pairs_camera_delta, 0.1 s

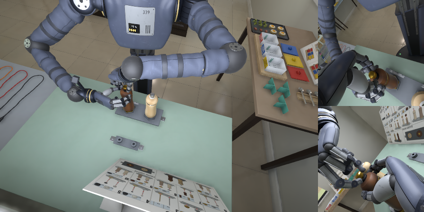R -153 -61 701, 85 -39 35, 51 74 -44, 47, tips 16 14 124, 24 75 125, 6 75 125, -10 43 56, -22 41 51. L -147 -83 672, -8 55 83, 63 67 -39, 25, tips 15 -27 124, 24 -66 125, 6 -67 125, -10 -41 65, -21 -39 59. Base. Camera 711, 9 -55 -83

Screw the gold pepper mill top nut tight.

R: position x=-1 y=+0 z=+0 rotation rx=+0.1 ry=+0.0 rz=+0.0 grip=-14 thumb thumb_x=+2 thumb_y=+33 thumb_z=-8 index index_x=-2 index_y=-17 index_z=-4 middle middle_x=+0 middle_y=-17 middle_z=-5 ring ring_x=+0 ring_y=+0 ring_z=+0 little little_x=+1 little_y=-1 little_z=+1 | L: position x=+0 y=+0 z=-1 rotation rx=+2.2 ry=-14.2 rz=-20.5 grip=-1 thumb thumb_x=+0 thumb_y=+0 thumb_z=+0 index index_x=+0 index_y=-1 index_z=+0 middle middle_x=+0 middle_y=+0 middle_z=+0 ring ring_x=+0 ring_y=+1 ring_z=+1 little little_x=+0 little_y=+0 little_z=+1 | base forward=+0 left=+0 turn_left=+0.0
